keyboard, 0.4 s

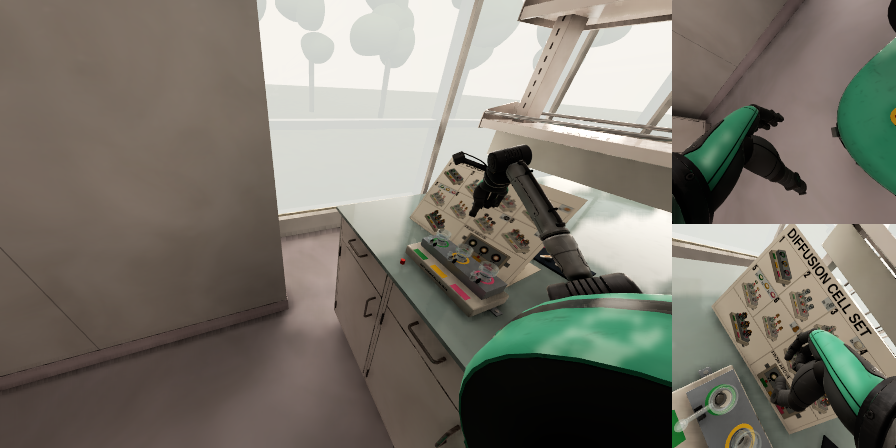R 441 326 600, -3 100 1, 58 1 81, 16, tips 17 25 108, 17 70 110, 7 44 75, -10 40 66, -22 39 59. L -311 924 -183, -7 98 -20, 47 -14 -87, 96, tips 15 12 123, 21 -106 124, 4 -106 125, -13 -107 122, -28 -104 102. Base. Head -32 28. Camera 1342, 3 54 84, 100 -5 0

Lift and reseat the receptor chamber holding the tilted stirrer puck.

R> z80 thumb -1 -34 12 index 6 32 11 middle 0 60 45
